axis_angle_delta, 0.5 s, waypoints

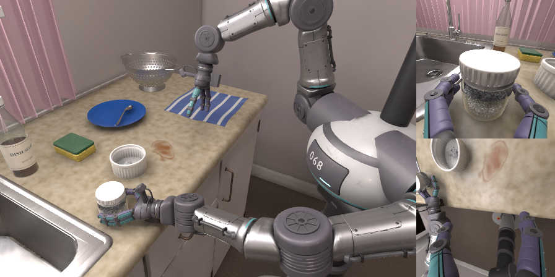R 315 -254 146, 22 22 -95, -62 -72 -31, 83, tips 0 -50 96, 8 49 97, -8 49 97. L 541 -104 24, 86 -50 -15, -50 -87 1, 68, tips 0 40 95, 8 -39 97, -8 -39 97. Camera 482 349 485, -26 -79 -56, -96 29 4

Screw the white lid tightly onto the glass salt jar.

right position: 0.0 0.0 0.0; thumb: 0.0 0.0 0.0; index: 0.0 0.0 0.0; middle: 0.0 0.0 0.0
left position: -0.9 0.5 0.1; gripper: 7.3; thumb: 0.0 0.2 0.1; index: 0.0 -0.3 0.0; middle: 0.0 -0.3 0.0
